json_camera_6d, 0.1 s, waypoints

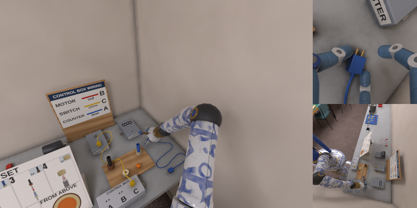R -50 217 992, -37 35 86, 46 -73 50, 44, tips 0 -29 147, 26 15 146, -27 16 147. Base. Head -33 35. Camera 1546, 0 -82 -57
{"arm": {"position": [-0.050, 0.217, 0.992], "rotation": [-0.803, -0.587, -0.109, 0.464, -0.728, 0.504], "gripper": 0.044, "thumb": [0.000, -0.029, 0.147], "index": [0.026, 0.015, 0.146], "middle": [-0.027, 0.016, 0.147]}, "base": [0.000, 0.000, 0.000], "head": [-0.584, 0.604]}

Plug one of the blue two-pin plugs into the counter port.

{"arm": {"position": [-0.054, 0.209, 0.979], "rotation": [-0.803, -0.586, -0.108, 0.464, -0.728, 0.504], "gripper": 0.049, "thumb": [0.000, -0.036, 0.148], "index": [0.027, 0.015, 0.146], "middle": [-0.027, 0.016, 0.146]}, "base": [0.000, 0.000, 0.000], "head": [-0.584, 0.614]}
